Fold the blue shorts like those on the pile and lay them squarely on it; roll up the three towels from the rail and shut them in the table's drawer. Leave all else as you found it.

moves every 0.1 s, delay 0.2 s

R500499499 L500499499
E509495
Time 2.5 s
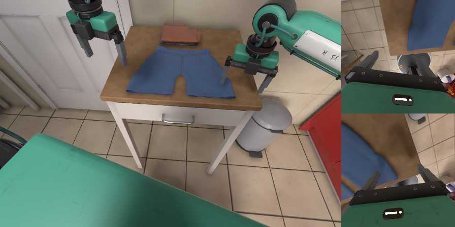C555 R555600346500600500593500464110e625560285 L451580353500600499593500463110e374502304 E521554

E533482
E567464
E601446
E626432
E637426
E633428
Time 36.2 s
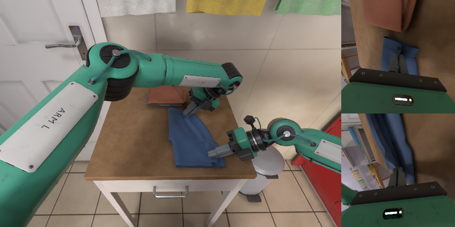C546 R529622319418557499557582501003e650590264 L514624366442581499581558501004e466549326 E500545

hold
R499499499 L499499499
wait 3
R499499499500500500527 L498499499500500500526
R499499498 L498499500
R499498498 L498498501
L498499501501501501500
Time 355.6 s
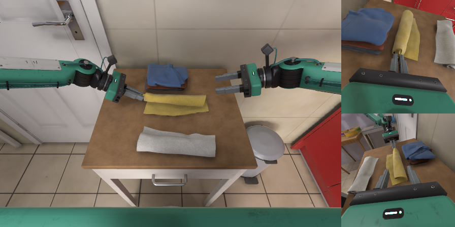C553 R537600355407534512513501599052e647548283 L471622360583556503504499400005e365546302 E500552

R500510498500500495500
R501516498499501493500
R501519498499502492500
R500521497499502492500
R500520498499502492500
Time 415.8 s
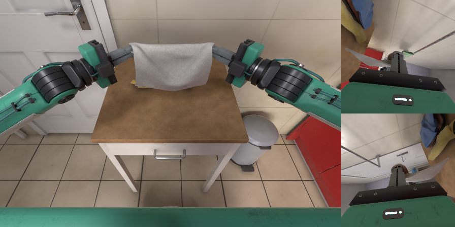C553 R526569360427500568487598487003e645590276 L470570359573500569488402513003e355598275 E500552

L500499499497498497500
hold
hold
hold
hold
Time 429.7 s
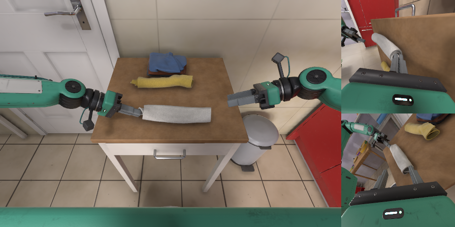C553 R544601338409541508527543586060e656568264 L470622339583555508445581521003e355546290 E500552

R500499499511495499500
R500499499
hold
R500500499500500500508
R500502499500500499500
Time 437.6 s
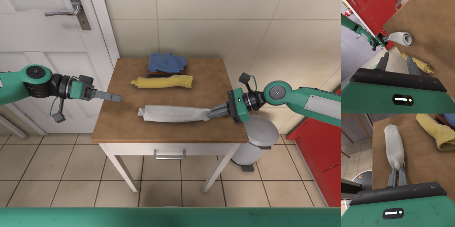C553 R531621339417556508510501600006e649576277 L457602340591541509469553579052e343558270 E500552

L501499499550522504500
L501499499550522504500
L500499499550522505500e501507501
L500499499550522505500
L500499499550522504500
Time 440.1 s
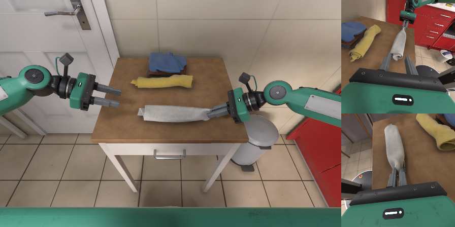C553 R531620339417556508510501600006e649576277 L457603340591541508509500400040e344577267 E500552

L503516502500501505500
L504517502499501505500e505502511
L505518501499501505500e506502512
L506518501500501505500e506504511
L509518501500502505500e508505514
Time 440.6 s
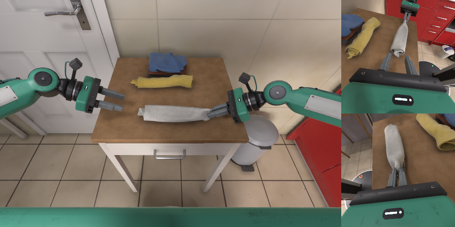C553 R531620339417556508510501600006e649576277 L458610341588548506507500400040e346578270 E500552

L512518501500502506500
L516515501
L518512500500500503500
L518508500
L517504500
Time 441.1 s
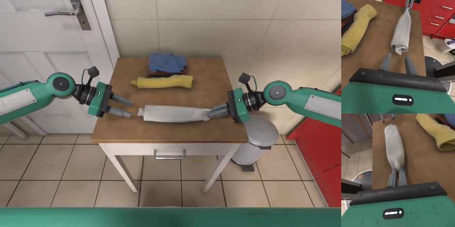C553 R531621339417556508510501600006e649576277 L464620342583555503504500400040e350581277 E500552

L513501500
L509500499
L504499499
hold
hold
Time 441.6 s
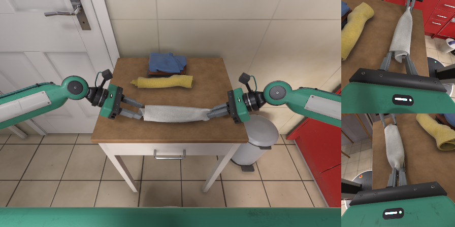C553 R531621339417556508510501600006e649576277 L472622342583556503504500400040e354583282 E500552

hold
L500499499500500500460
hold
hold
hold
hold
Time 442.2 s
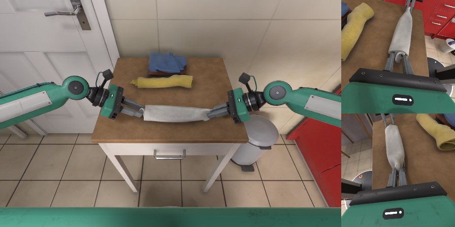C553 R531621339417556508510501600006e649576277 L472622342583556503504500400013e354583283 E500552

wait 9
R500498500 L500498499
R500496500 L500497499
R500493500499501501500 L500494499498499499500
R500491499 L500492498497499499500
R500490499498501501500 L500489498496498498500
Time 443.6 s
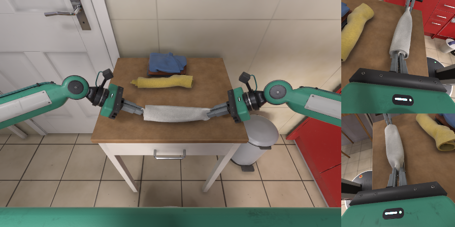C553 R531620339417556508510501600006e649576277 L472622342583556503504500400003e354583283 E500552

R500489500497501502500 L500488498495497498500
R500488500496501503500 L500489499494497498500
R500489500496501503500 L500489499494497498500
R500490500495502502490 L500490498493496498500
R500491500495502502500 L500490498492495497500
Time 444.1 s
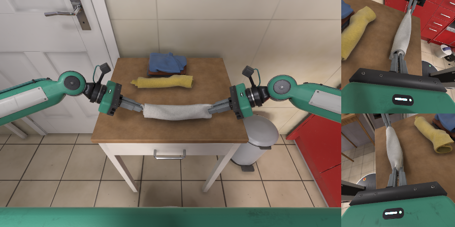C553 R531615340416553506512507599006e649575277 L472617342584554502508490401003e353582282 E500552

R499491500494502503500 L500491499491495497500
R499491500493503504500 L500492499490495497500
R500492500492504504500e500497502 L500492499488495496500e500497501
R500492500491504504500 L500491499487494496500
R500492500490504504500 L500491500486494496500
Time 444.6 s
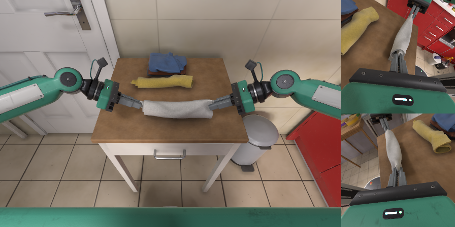C553 R531610340413549504516520597005e650574277 L472612341587549501517471406003e352580282 E500552

R500493500489504504500 L501492500485493495500
R500493500489504504500 L501493499483493495500
R500493500488505504500 L500494499483493495500
R500493500487505504500 L500494500482493495500
R500494500487505505500 L500494500482494495500
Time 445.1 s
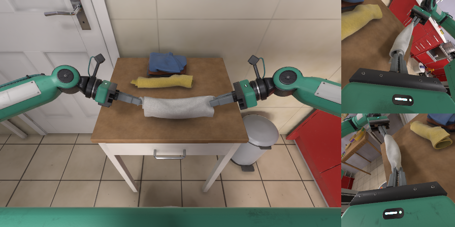C553 R531606341410544502520537591005e650573277 L472608341591542499524448418003e352580281 E500552

R500495500487504505500 L500494499482494496500
R500495500487504504500 L500495499482494496500e500497501
R500495500488504503500 L500495500483494497500
R500496500488504503500 L499496500483495497500
R500497499488503503500 L500497499483496497500
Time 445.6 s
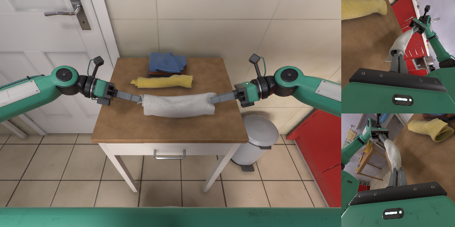C553 R531604341407537500524561576005e650574276 L472606342594534497527421445003e352580281 E500552

R499497499488503504500 L500497499484496497500
R499497500488503504500 L500497499484496498500
R500498500487503503500e498499504 L500497499484496498500
R500497500487502503500 L500497500484496498500
R500497500488502503500 L500498500484496498500
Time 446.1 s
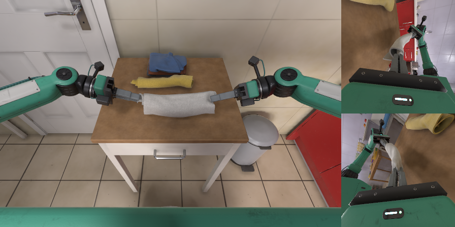C553 R531603341405531497524577559005e649575277 L472604342596529495526407473003e352580281 E500552

R500498499488502503500e497511501 L500498499484496498500
R500498499487502503500 L500498499484496498500e502507500
R500498499487502503500e497513500 L500498499484497498500e503511499
R500497500487502502500 L500498499483497498500e503512499
R500499500487502502500e497510500 L500498499484497499500e502511499
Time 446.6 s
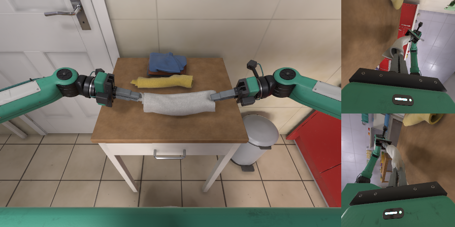C553 R531602342404526495522589541005e649577277 L472604342597524495524403500003e352581281 E500552

R500498500488502501500e497510500 L500498500485497499500e503511500
R500499499493501501500 L500498499490498499500
R500499499497501500500 L500499499
hold
hold
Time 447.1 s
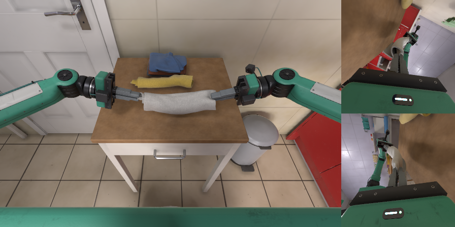C553 R531602342403523493521595524005e648581277 L472603342598521494522405524003e353585280 E500552

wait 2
R500499499495501500500e498505501 L500499499493499500500
R500499500490502501500 L500499499487497501500
R500499500488502500500e498506501 L500499500484497501500e501502501
R500499500488503500500 L499499500484497501500e502506500
R500499500488503499500 L499499499483496501500
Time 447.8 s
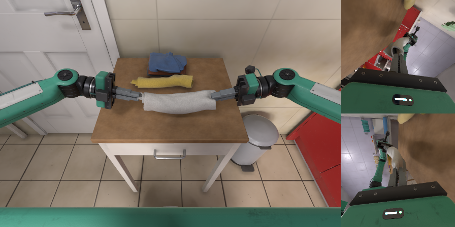C553 R531602342403522493521597514005e647583277 L472603342598521494522409535003e353585280 E500552

R500499500488503499500 L500499500484495501500
R500499500488503499500 L500499500484496501500
R500500500488503500500e498506501 L500500500484496501500e501500501
R500500501488503500500 L500500500484495502500e500502499
R500500501488503499500 L500500499484495502500
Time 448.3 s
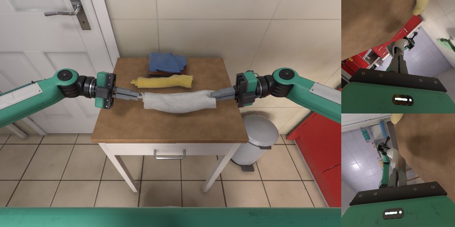C553 R531602342403522493523597494005e647582277 L472603343598521494520422560003e353585280 E500552

R500500501488503499500 L500500500484495502500
R500501500488503499500 L500500500484495501500
R500500500489502499500 L500501500484495501500
R500500500489502499500e498504502 L500500500484494502500
R500500500488503499500 L500500500484494502500
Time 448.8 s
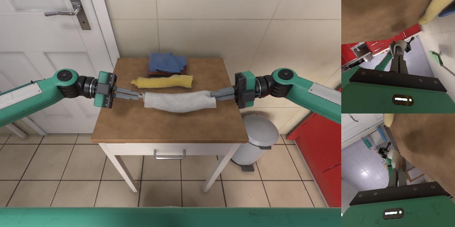C553 R531602343403522493523593472005e647583277 L472604343597522496516444581003e353584280 E500552

R500501500488503500500e498506500 L500500500484494502500
R500500500488503500500 L500500500484495501500
R500501500488503499500 L499501500484495501500e500498501
R500500501488503499500 L499501500484495501500e500501500
R500500500488503499500 L500500500484494502500
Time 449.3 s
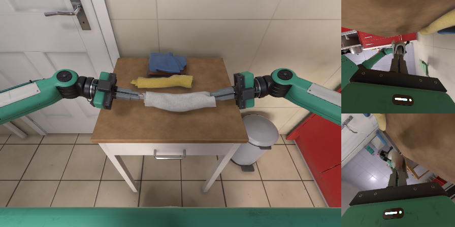C553 R531603344403522493522585452005e646584277 L472604344597525499508470595003e352581280 E500552

R500500500488503499500e498502502 L500500500484494502500
R500501500488503499500 L500500500484494502500
R500501500488503498500e498504502 L500501500484494502500
R500501501488503498500 L500501500485495502500
R500501500488503498500 L500501501485494502500
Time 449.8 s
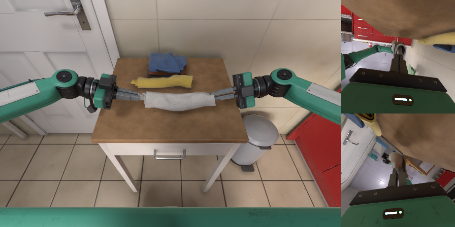C553 R531604344403522493521572434005e646584278 L472605344596528502498499600003e351578281 E500552

R500500500488504498500 L500501501484494502500
R500501500488504497500 L500501500484494502500
R500501500488504497500 L499501500485494502500
R500501500488504498500 L499501500485493502500
R500501500488504498500 L500501500485493502500
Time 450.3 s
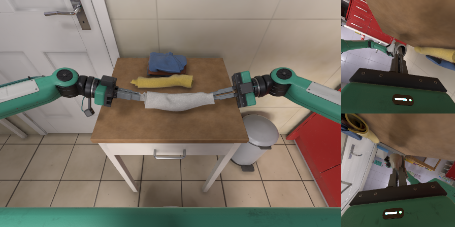C553 R531604345403525494519555419005e646583278 L472606345595532503488527595003e351574282 E500552

R500501500489504497500 L500501500486494502500
R500501500491503497500 L500501500488495502500
R500500500493502498500 L500501500492496502500
R500500499495501499500 L500499499495498501500
hold
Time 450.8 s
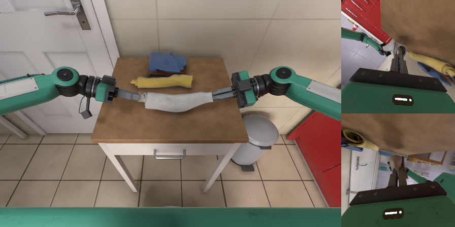C553 R531605346404529495516536408005e647580279 L472607345593536505475551583003e351570283 E500552

R500499499 L500499499
hold
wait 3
R500500500 L500500500499499501500
R500502500500501499500 L500502500498499502500
R500505501500501497500 L500505501497499504500
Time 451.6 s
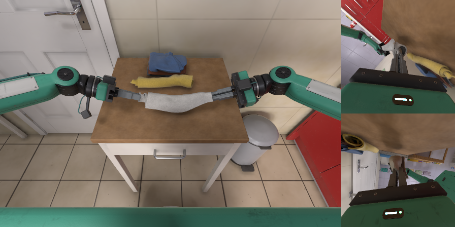C553 R531605346405529495515533407005e647580280 L472607345593537505474553581003e351569284 E500552

R500507501500501495500 L499507501496498505500
R500509501500501494500e498493506 L499510501496498506500
R500510500500501494500 L500511501496498507500
R501510500500501495500 L500511500496498506500
R501511498500502495500 L500511499496497505500
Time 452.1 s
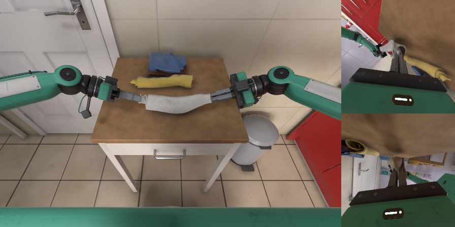C553 R531609346406535496516532407005e646579281 L472610346590544505469555577003e352567285 E500552

R500511497500503495500 L499512497496498505500
R500510496500503495500 L500510496497498505500
R500509495500502496500 L500510495497498504500
R500508494500501497500 L500508494498498503500
R500507492499500498500 L500507492498499503500
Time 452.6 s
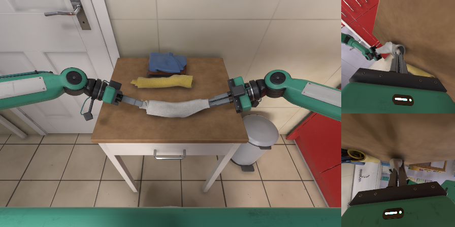C553 R531615346410543499515531406005e647577281 L472617346585553505461557572003e354564288 E500552

R500506491499500498500 L500506490498499503500
R500504490 L500505490498499502500
R500503490 L499503491
R500502492 L500502493
R500501495 L500501495499499501500
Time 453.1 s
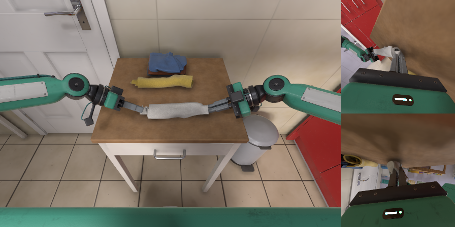C553 R531619342412547500516530406005e648577279 L472621341582557505456558569003e353562288 E500552

L500500497
hold
hold
hold
L502499500
L504499501
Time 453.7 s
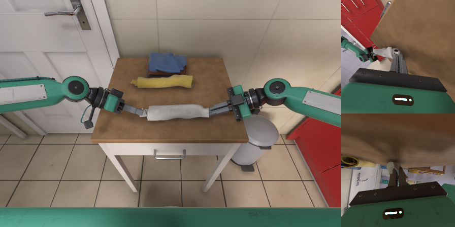C553 R531619340412547500516530406005e648577278 L472621340582558505455558568003e353561288 E500552

L506499501
L507499500
L506499500
L504499500
L502499500
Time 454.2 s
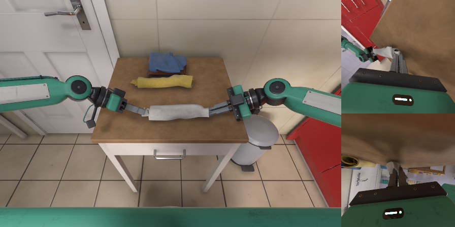C553 R531619340412547500516530406005e648577278 L474621341582558505455558568003e355561290 E500552

L501499499
hold
hold
L499498499500500500529
L499496499
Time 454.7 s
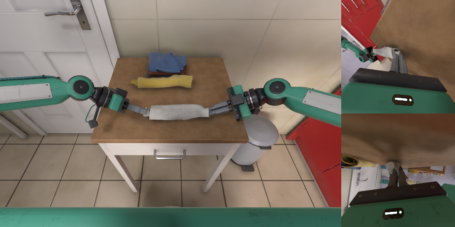C553 R531619340412547500516530406005e648577278 L476621341582558505455558568003e355561291 E500552

L499495499
L498495499
L495496499
L492496499
L487495499
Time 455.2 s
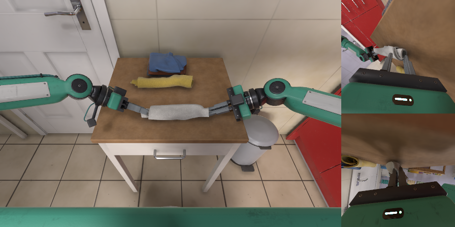C553 R531619340412547500516530406005e648577278 L474620341582558505455558568032e354560290 E500552

L482493499e491498487
L478489499e489498483
L477487499e489498482
L484490499e493499488
Le498498497
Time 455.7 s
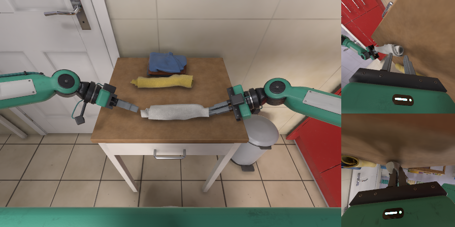C553 R531619340412547500516530406005e648577278 L466616341582558505455558568032e351560284 E500552

R500500499
hold
hold
hold
R500498500499501500540
R501498501498501500540
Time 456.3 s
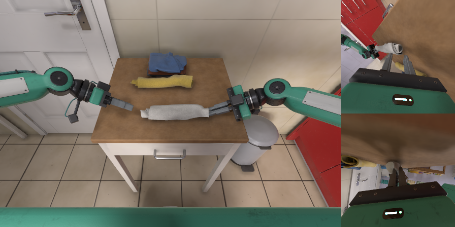C553 R531619340412547500516530406005e648577278 L463615341582558505455558568032e349559281 E500552

R501498501497501500540
R501498501497502500527
R500499500497502500500
R501499500497502500500
R501499500497501500500
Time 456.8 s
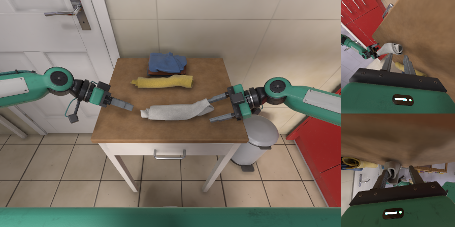C553 R531619341412547500513526404062e648576278 L463615341582558505455558568032e349559281 E500552

R502498500497502500500
R504497499496502500500
R508497499496502500500
R511496499496502501500
R514495499497502502500
